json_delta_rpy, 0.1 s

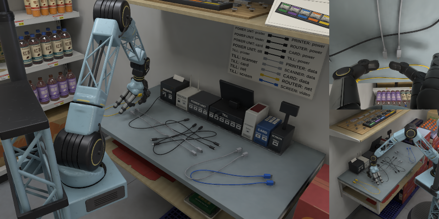R 535 525 44, -1 18 -98, -99 -12 -1, 23, tips 0 -24 157, 30 125 157, 0 22 160, -30 125 157. Base. Camera -126 -818 851, 47 73 -49, 85 -53 2

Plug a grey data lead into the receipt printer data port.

{"arm": {"position": {"x": 1.1, "y": -4.5, "z": -2.4}, "rotation": {"roll": 0.0, "pitch": 0.0, "yaw": 0.5}}}
